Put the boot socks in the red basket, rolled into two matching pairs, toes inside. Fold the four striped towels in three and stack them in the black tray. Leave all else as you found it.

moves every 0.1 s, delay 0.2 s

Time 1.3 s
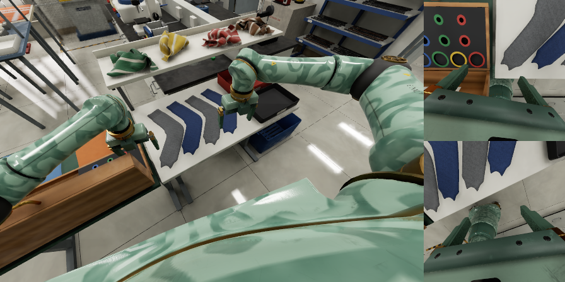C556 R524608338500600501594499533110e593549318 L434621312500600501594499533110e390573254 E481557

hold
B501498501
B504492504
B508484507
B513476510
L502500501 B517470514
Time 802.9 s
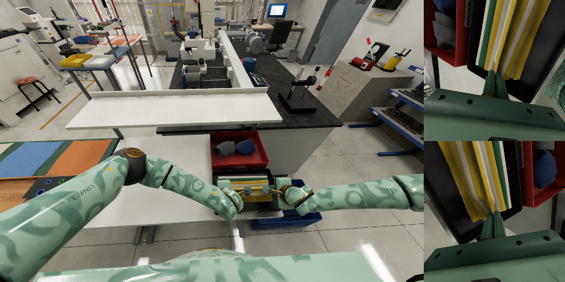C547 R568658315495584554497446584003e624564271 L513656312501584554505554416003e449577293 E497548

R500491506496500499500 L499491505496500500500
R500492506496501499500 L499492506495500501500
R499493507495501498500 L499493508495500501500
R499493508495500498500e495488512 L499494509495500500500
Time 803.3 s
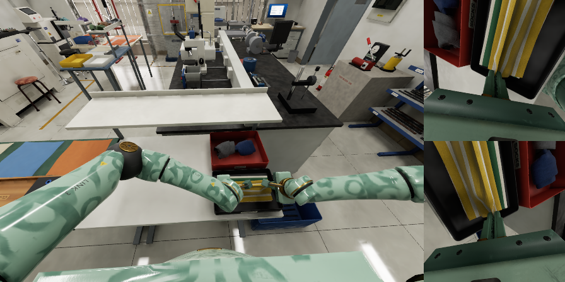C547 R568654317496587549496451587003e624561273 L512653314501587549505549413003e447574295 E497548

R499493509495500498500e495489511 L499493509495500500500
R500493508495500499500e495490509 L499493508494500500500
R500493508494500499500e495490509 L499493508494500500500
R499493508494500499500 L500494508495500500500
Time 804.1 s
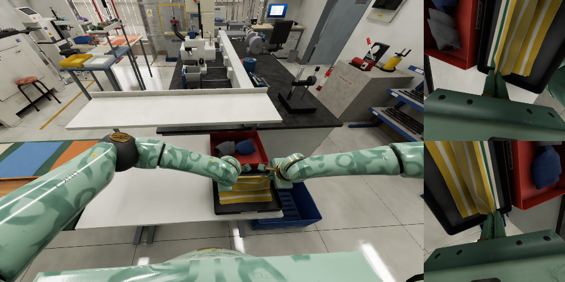C547 R568649324500594535495465594003e620553281 L512648321500594534505534406003e446569297 E497548

R499498508496501499500e495500506 L499499507496500499500
R499499508496501499500e496502504 L499499507496500499500
R499499507496500499500e496502504 L499499507496500500500
R499498507496500500500 L500498507496500500500
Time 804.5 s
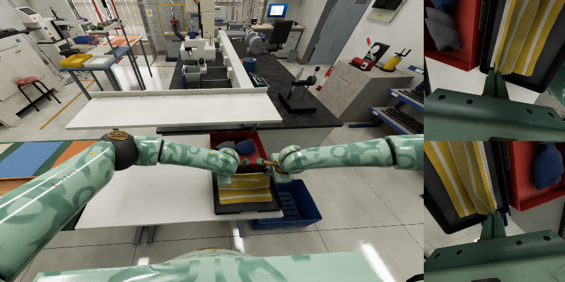C547 R568648327502596529495471596003e617552283 L512647324501596529505529404003e445568298 E497548

R500499506496500500500 L500499506497500500500
R500499505 L500499505498500500500
R500499503499500499500 L499500502498500500500
R500499501
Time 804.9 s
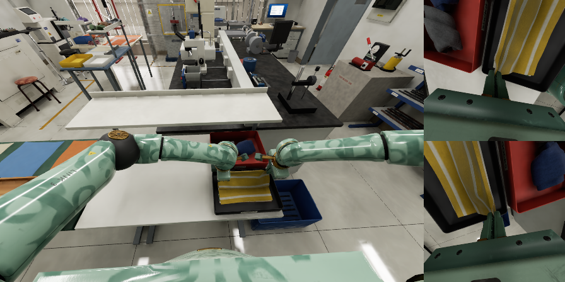C547 R568648330502597524495476597003e615552285 L512647328501597524504524403003e446568298 E497548

L500499500
hold
hold
hold
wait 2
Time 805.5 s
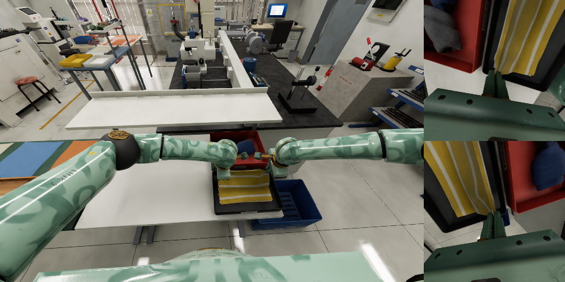C547 R568648331503597523495477597003e615552286 L512647328501597523505523403003e446568298 E497548

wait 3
R500499500499500500500 L499499500
R500498501 L499498501
R499496501499500500500 L500496502499500500500
R499494502499500500500 L500495502
R500494502499500500500 L500494502498500500500
R500494503498500500500 L499494502
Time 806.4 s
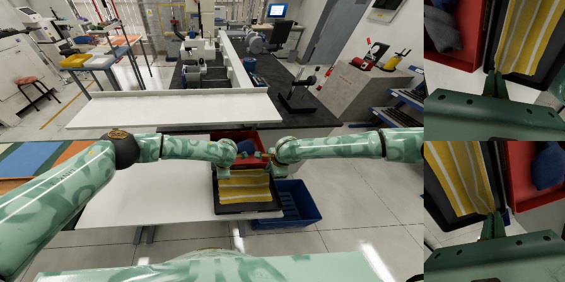C547 R568647331503598522495478597003e614551287 L512646329501598522505522402003e446567298 E497548

R500494503 L499494503498500500500
R499494503498500500500 L499494503
R500494502 L500494503499500500500
R500494502499500500500 L500494502499500500500
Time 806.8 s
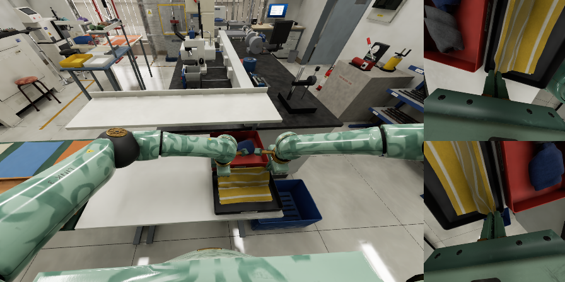C547 R568645333503598520495480598003e614550287 L512644330501598520505520402003e446566298 E497548

R500496501499500500500 L500496501499500500500
R500497501 L500498500499500500500
L500499500
hold
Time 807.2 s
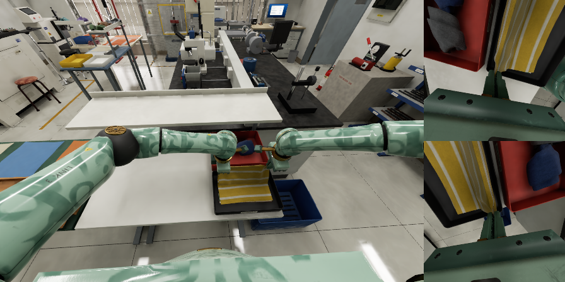C547 R567643334502598518495482598003e614549288 L512642331501598518505518402003e446565299 E497548

hold
hold
hold
hold
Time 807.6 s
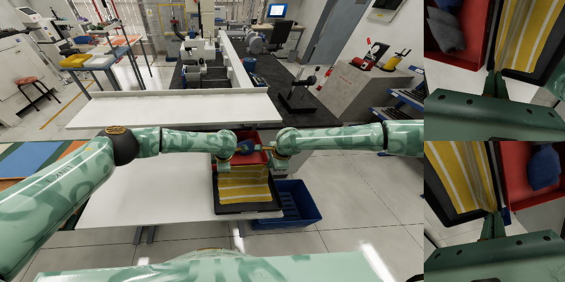C547 R568643334502598518495482598003e614548288 L512642331501598517505517402003e446565299 E497548

hold
hold
hold
hold
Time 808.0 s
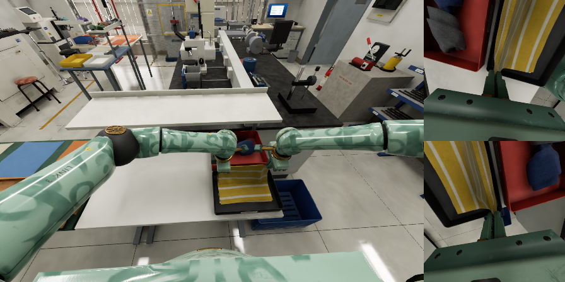C547 R568643334502598518495482598003e614548288 L512642331501598518505517402003e446565299 E497548

hold
R500499500 L500499501
R500499502 L499498502501500500500
R499497504502500500500 L499497505
R499496505 L499497507502500500500
R500496506503500500500 L500496508503500500500
R500496507503500500500 L500496508503500500500
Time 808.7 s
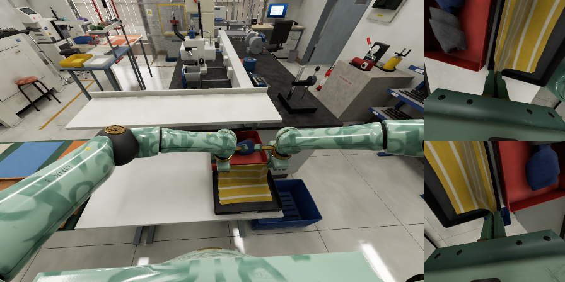C547 R567642335502598519495481598003e614548288 L511641332501598518505518402003e446565299 E497548

R499497507503500500500 L499497508503500500500
R499497507503500500500 L499497508503500500500
R499498506 L499498507503499500500
R500498506502500500500 L500498507
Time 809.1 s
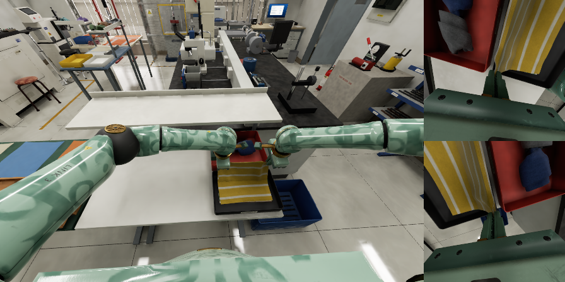C547 R567641338502597523495477597003e613548288 L511640336501597523504523403003e446564299 E497548

R500499505503500500500 L500498507502500501500
R500499505503500500500 L499499506503500501500
R500499503 L499499504
R500499502501500500500 L499499502
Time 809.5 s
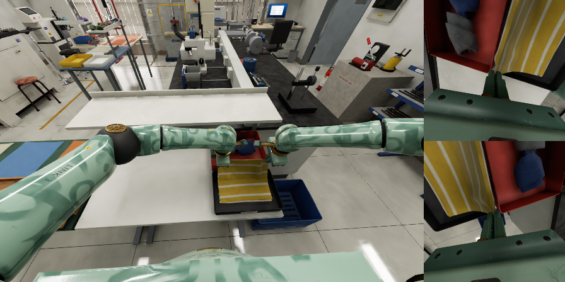C547 R567640340502596527495474596003e613548288 L511639339500597526505526404003e447564299 E497548

L500499501
hold
hold
hold
